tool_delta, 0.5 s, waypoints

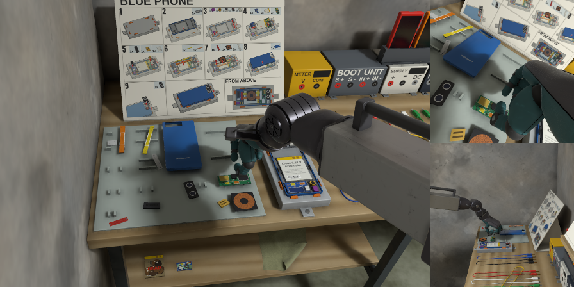R 74 547 566, -18 98 -8, -16 5 99, 0, tips 18 34 104, 19 61 104, 6 36 87, -8 31 78, -18 32 70. Base. Camera 588, 4 65 76, 100 -6 0

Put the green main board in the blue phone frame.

R499500504500500499501t500500500i500500500m500500500r500500499l500500501 B500500500
